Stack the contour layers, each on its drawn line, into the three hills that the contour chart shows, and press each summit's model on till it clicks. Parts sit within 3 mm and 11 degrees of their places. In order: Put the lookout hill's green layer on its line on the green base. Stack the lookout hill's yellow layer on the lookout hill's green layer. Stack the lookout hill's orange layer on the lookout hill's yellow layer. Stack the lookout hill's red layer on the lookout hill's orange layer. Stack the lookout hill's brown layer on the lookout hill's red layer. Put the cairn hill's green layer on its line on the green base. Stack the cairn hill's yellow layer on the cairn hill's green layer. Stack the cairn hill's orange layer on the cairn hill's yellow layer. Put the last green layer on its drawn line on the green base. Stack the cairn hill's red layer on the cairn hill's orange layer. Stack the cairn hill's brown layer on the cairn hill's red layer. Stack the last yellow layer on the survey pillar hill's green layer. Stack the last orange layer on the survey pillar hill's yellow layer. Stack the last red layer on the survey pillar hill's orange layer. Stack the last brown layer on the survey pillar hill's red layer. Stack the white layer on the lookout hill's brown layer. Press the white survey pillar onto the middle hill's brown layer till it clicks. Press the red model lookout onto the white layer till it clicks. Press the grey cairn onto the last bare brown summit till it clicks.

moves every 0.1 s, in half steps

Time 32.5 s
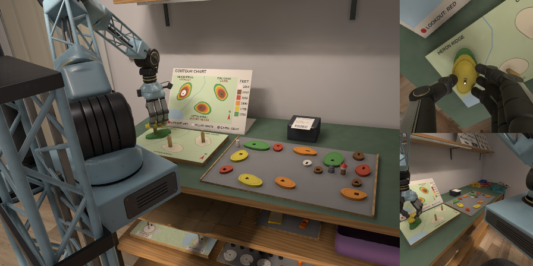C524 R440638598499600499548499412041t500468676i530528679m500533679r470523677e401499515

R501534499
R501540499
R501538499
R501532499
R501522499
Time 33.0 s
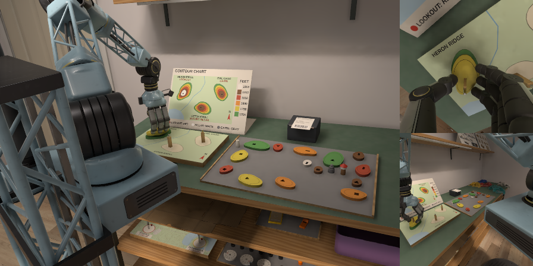C524 R440647598499600498547499412041t500468676i530528679m500533679r470523677e402504518

R500514500
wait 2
Ri500495498
Rt500504499i500500499m500498499r500504501
R501500499t500490500i500513500m500509500r500515502
R501496499t500477500i500519500m500515500r500524501
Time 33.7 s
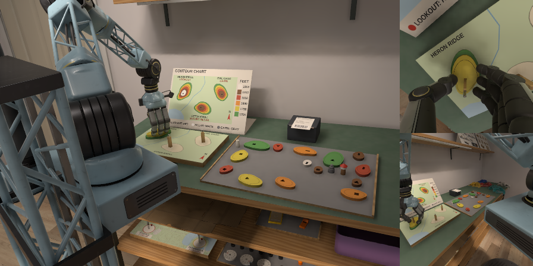C524 R440647597499600498547499412046t500466676i530533679m500536679r470531679e402505518

R500484500t500474500i500524500m500521500r500523501
R499466501t500478499m500515499r500519499
R500436500t500490499
R503416497500498500500e496458469
R518424492500486500500e507456471
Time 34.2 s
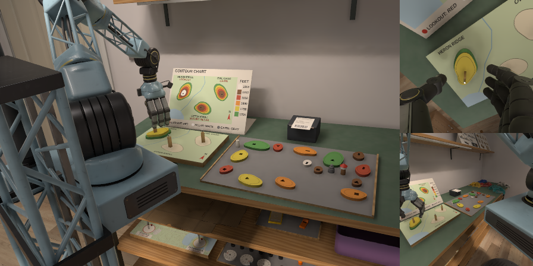C524 R441634597499600499549499413088t500443676i530553678m500554678r470554678e402498514

R539450484500470500500t500501500i500501500e526462483
R572478474500448500500
R596492463500432500500
R610498454499422501500
R614498455499420501500
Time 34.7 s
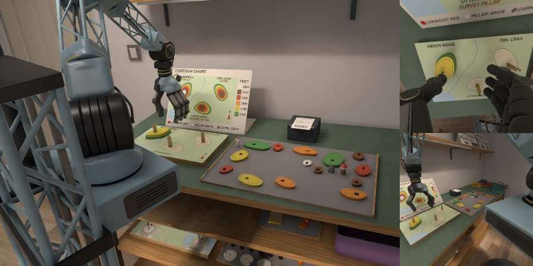C524 R461630589500600499586499449087t500443676i530554678m500554678r470554678e416488511

R615500454500420500500
R615500454500422500500
R614500453500422500500
R615500454500422500500
R615498454500422500500
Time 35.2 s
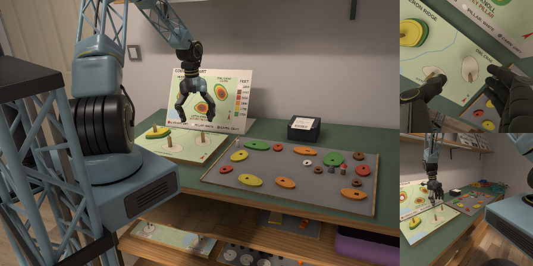C524 R491630578501600499599499517087t500443676i530554678m500554678r470554678e442481509

R615498454500422500500e597488480
R615498454499420501500e597490477
R615500454499420501500e599494474
R617500455501422501500e601496470
R615500454501422501500e600500467
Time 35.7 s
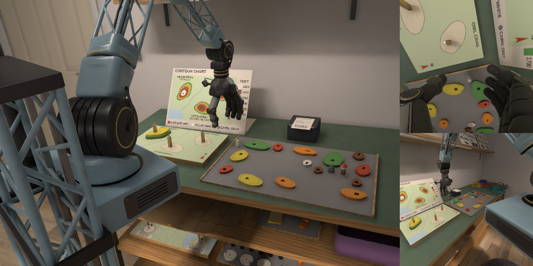C524 R520630567500600500565500576087t500443676i530554678m500554678r470554678e467479502

R615500454500422500500
R615500454500422500500
R615500454500420500500
R618500454500418500500
R620500452500418500500
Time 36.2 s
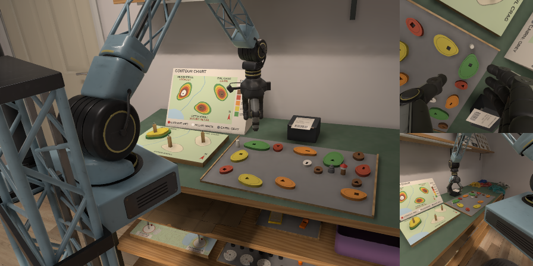C524 R549630555501600500499500600087t500443676i530554678m500554678r470554678e492481492

R621500454500418500500
R621504451500418500500
R620518452500418500500
R618536454500418500500
R611554458500422500500
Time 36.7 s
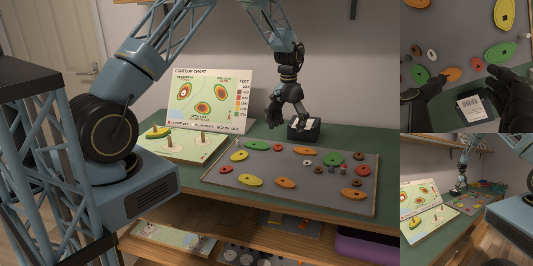C524 R577633545500600500438500579087t500443676i530554678m500554678r470554678e517489480

R595558462500430500500e581562471
R565548473500448500500e557548479
R539530484501468499500e532528486
R515512495e514512494
R504502498e501500499
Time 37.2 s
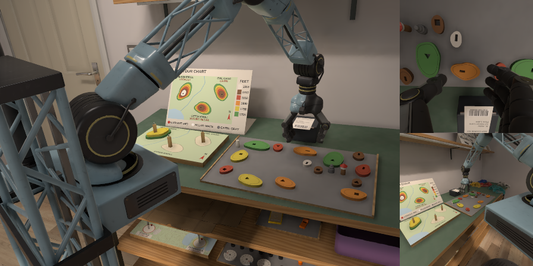C524 R592643539500600500412500548087t500443676i530554678m500554678r470554678e530500475

Re497498500
hold
R500500500
hold
hold
R499500501
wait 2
